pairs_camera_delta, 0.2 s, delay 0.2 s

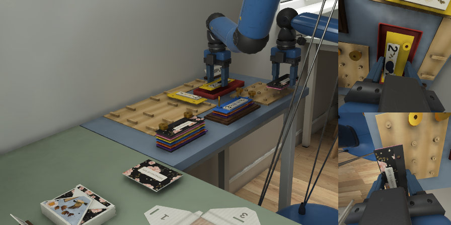R 421 -117 1414, 6 92 38, -72 -22 65, 57. L 187 -120 1489, 6 92 38, -71 -23 66, 57. Base. Camera 504, -6 -92 -38

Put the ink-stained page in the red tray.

R: position x=+0 y=+0 z=+0 grip=-4 | L: position x=+1 y=+17 z=+6 grip=-4 | base forward=+0 left=+0 turn_left=+0.0
